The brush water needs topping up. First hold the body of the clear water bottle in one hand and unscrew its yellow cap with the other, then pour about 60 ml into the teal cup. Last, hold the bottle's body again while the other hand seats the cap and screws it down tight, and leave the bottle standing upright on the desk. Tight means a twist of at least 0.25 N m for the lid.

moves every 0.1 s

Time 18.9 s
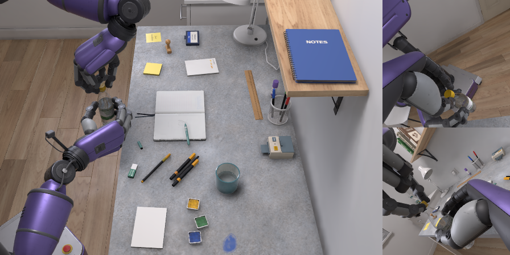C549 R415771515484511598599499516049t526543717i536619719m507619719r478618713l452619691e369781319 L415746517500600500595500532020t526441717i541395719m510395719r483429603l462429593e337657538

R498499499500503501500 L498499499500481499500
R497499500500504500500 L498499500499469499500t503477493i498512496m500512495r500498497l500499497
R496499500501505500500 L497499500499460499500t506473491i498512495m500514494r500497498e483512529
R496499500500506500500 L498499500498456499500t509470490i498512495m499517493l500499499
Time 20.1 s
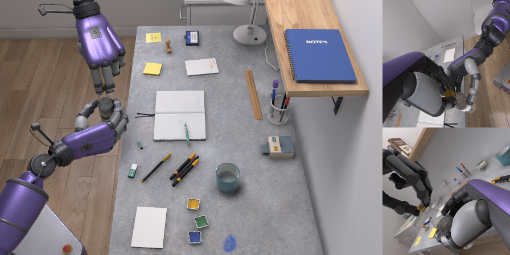C549 R415771515506511599600499494049t526544717i536619719m507619720r478618713l452619691e335783331 L415746518498600502453497588019t530441717i542395719m510397718r482425598l461427589e293648584

R498498499501505501500t502528493m500490496e495501516 L498497498498472497500
R497498499501504500500 L498497499498475497500
R497499499500503500500 L498499499500477498500e494469496
R498499499500502501500e505503511 L498498498500480498500
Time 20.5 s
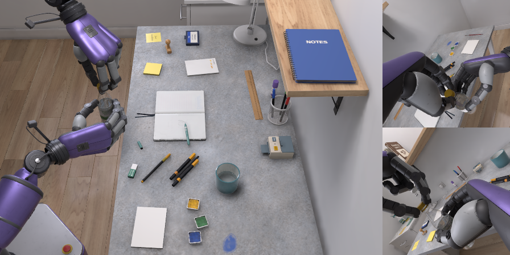C549 R415771515513511599599500487049t526544717i536619719m507619719r478618713l452619691e329782334 L414746518499600499419499558019t529441717i542395719m510397718r482425598l461427589e286631584

R498499499501502501500e508503510 L499497497501483498500t501471490
R498499499500502500500e508503510 L499499498501485499500
R498499500500502500500e506503511 L499499498501486499500
R499499500500502500500e506503511 L499498497502486499500
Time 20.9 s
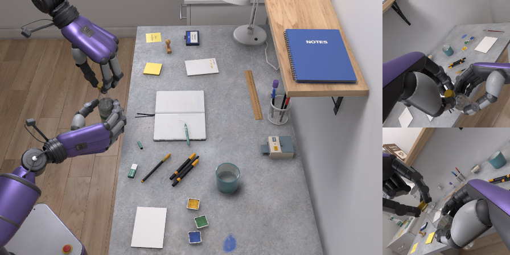C549 R415771515516511598599500484049t526544717i536619719m507619719r478618713l452619691e328782335 L414746517500600498408501540019t528441717i542395719m510396719r482425598l461427589e288611575

R498498499e506503511 L499498497502486500500e521464463
R498498498500501500500e506503510 L498499496502488501500e519479471
R498500499500501500500e507503509 L497501497502489501500e515492482
R498500501500502500500e507503511 L497501498502489500500
